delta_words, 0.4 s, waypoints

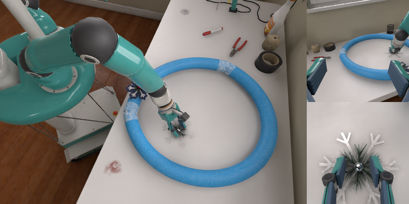R 106 698 239, 43 82 -39, -68 0 -74, 41. L -159 389 730, 83 7 -56, -56 17 -81, 96. Camera 722, -1 88 47, 100 1 0

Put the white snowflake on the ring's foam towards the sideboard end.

R right 0 close 40 L right 0
